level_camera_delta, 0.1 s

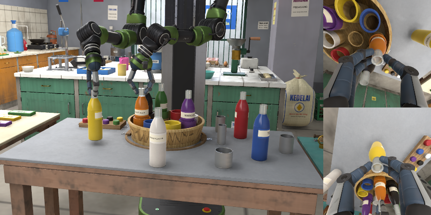R -259 242 1291, 0 100 0, -37 0 93, 13, tips 0 -17 144, 12 13 146, -12 13 146. L -77 245 1361, 2 100 1, -99 2 -17, 18, tips 0 21 145, 12 -15 146, -12 -13 147. Base. Camera 1210, 0 23 97, 100 -1 0

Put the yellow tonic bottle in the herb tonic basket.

R507462499500496500487t500514495i500488495m500489496 L501488500500499500508t500505500i500493500m500492500 B500500500
